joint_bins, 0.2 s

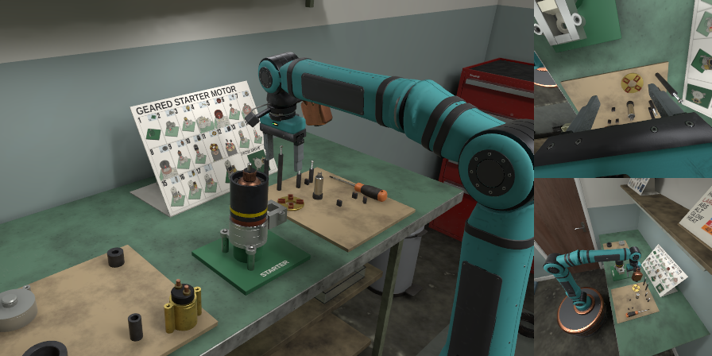R joints 16 -1 94 -6 87 82, 619 -186 169, -2 -10 -99, 99 -13 -1, 85. Base. Camera 8 739 654, 52 -73 -44, -80 -59 4

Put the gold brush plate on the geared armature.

136 137 131 125 124 180 198 128 128 128
